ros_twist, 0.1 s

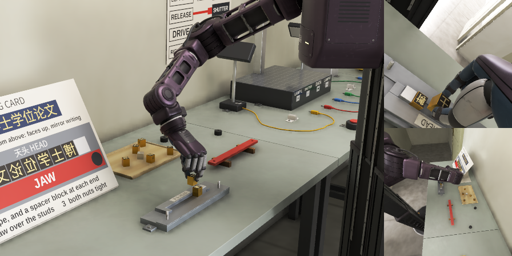R 361 -33 872, 0 0 -100, -74 67 0, 7, tips 14 24 104, 13 50 105, 5 38 53, -9 36 47, -18 35 43. Base. Camera 489 1350 1448, -8 -95 -31, -100 8 3

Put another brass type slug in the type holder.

twist: {linear: {x: -0.011, y: 0.011, z: -0.024}, angular: {x: 0.01, y: 0.00, z: 0.09}}
gripper: {position: 0.000}
thumb: {thumb_x: 0.000, thumb_y: 0.000, thumb_z: 0.000}
index: {index_x: 0.000, index_y: 0.000, index_z: 0.000}
middle: {middle_x: 0.000, middle_y: 0.000, middle_z: 0.000}
ring: {ring_x: 0.000, ring_y: 0.000, ring_z: 0.000}
little: {little_x: 0.000, little_y: 0.000, little_z: 0.000}
cmd_vel: {linear: {x: 0.000, y: 0.000}, angular: {z: 0.00}}
